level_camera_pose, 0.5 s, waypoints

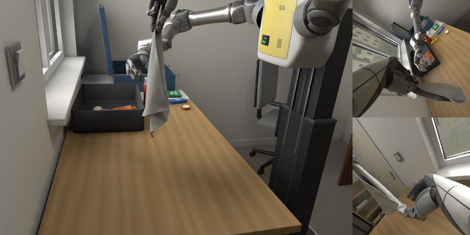R -108 252 1080, 47 45 -76, -85 0 -53, 28, tips 15 28 134, 26 73 135, 7 73 135, -11 43 71. L -58 69 934, -31 94 -13, 39 0 -92, 0, tips 18 -46 134, 29 -54 136, 7 -50 133, -11 -47 60. Base. Camera 551, 2 36 93, 100 -5 0
R473563520547545424415500447028t500500500i500500500m500500500r500500500 L485517483469594487539500408000t500500500i500500500m500500500r500500500 B500500500

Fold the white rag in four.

R473565507561543434426501432026i500499500m500499500 Lt503471486i492516493m499510494
